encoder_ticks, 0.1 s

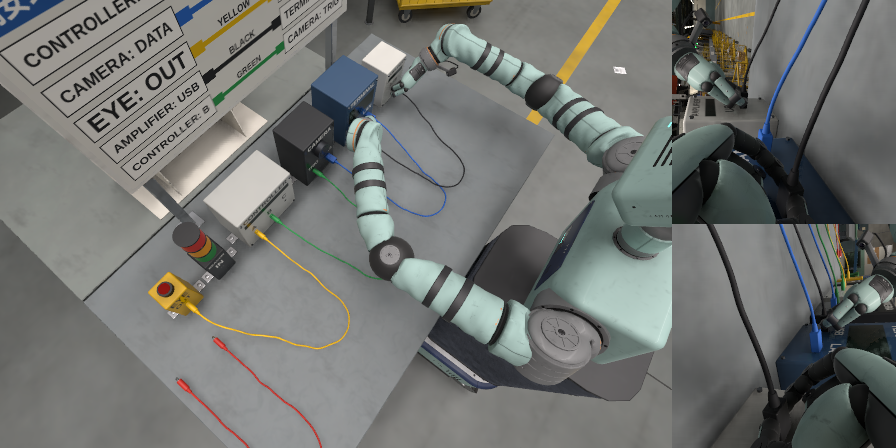R joints 68 51 -30 66 115 -76 -68, 695 -247 48, 58 2 -82, -3 100 0, 6, tips 19 26 91, 15 50 92, 6 38 53. L joints 90 26 -58 59 96 -54 -44, 694 -45 47, 58 -3 -82, 4 100 -1, 6, tips 18 -26 90, 16 -51 92, 6 -38 52. Torso joints 165. Base. Camera 381 482 821, 22 -32 -92, -79 -61 2
2826,2633,1703,2800,3355,1182,1276,6,19,26,91,15,50,92,6,38,53,3071,2345,1388,2719,3137,1431,1548,6,18,-26,90,16,-51,92,6,-38,52,165,0,0,2048

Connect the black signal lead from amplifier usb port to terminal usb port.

2835,2622,1703,2771,3355,1179,1263,0,19,32,88,16,44,89,6,38,53,3074,2331,1395,2682,3150,1431,1519,0,17,-32,88,17,-45,89,6,-37,53,165,0,0,2048
